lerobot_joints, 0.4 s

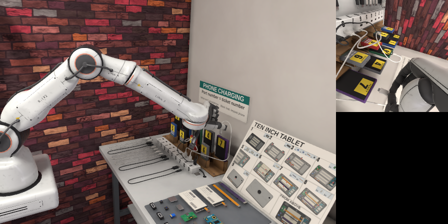R joints 18 43 81 -70 -58 1, 900 -80 221, 92 -7 -39, 8 100 1, 0, tips 24 57 155, 26 76 157, 9 64 89, -14 61 79, -31 60 72. Torso joints 568. Base. Camera 134 -944 662, 46 83 -32, 88 -48 3
{"j1.pos": 18.1, "j2.pos": 42.8, "j3.pos": 80.9, "j4.pos": -69.9, "j5.pos": -58.2, "j6.pos": 0.9, "grip.pos": 0, "thumb_x.pos": 24.0, "thumb_y.pos": 56.6, "thumb_z.pos": 155.2, "index_x.pos": 26.3, "index_y.pos": 75.7, "index_z.pos": 156.7, "middle_x.pos": 9.5, "middle_y.pos": 63.9, "middle_z.pos": 88.6, "ring_x.pos": -14.1, "ring_y.pos": 60.7, "ring_z.pos": 79.4, "little_x.pos": -31.2, "little_y.pos": 59.8, "little_z.pos": 72.1, "t1.pos": 568.4, "forward.pos": 0.0, "left.pos": 0.0, "turn_left.pos": 0.0}

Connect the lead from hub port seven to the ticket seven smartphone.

{"j1.pos": 17.7, "j2.pos": 45.7, "j3.pos": 78.1, "j4.pos": -68.3, "j5.pos": -58.2, "j6.pos": -1.8, "grip.pos": 0, "thumb_x.pos": 26.3, "thumb_y.pos": 69.6, "thumb_z.pos": 148.1, "index_x.pos": 28.3, "index_y.pos": 63.7, "index_z.pos": 149.7, "middle_x.pos": 9.5, "middle_y.pos": 64.0, "middle_z.pos": 88.6, "ring_x.pos": -14.3, "ring_y.pos": 60.5, "ring_z.pos": 79.6, "little_x.pos": -30.4, "little_y.pos": 59.3, "little_z.pos": 72.1, "t1.pos": 568.4, "forward.pos": 0.0, "left.pos": 0.0, "turn_left.pos": 0.0}
